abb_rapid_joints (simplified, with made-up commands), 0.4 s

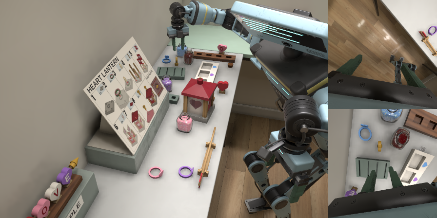R joints 132 88 -85 90 -89 106 -89, 412 -601 142, -2 1 -100, -100 -1 2, 36. L joints 21 115 31 105 119 -99 26, 418 436 268, 0 0 -100, 0 -100 0, 110. Torso joints 311. Base. Camera 803 856 889, -16 -77 -61, -97 22 -3
T_ROB_R: MoveAbsJ [132.2,88.3,-84.6,90.3,-89.1,105.6,-88.6], v10, fine, tool0;
T_ROB_R: g_MoveTo 35.8;
T_ROB_L: MoveAbsJ [21.4,115.3,30.7,104.5,118.7,-99.3,26.4], v10, fine, tool0;
T_ROB_L: g_MoveTo 110.0;
Set_torso [311.2];
Set_base [0.0,0.0,0.0];

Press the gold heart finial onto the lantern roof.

T_ROB_R: MoveAbsJ [128.3,88.5,-85.3,80.1,-91.4,100.3,-91.7], v200, fine, tool0;
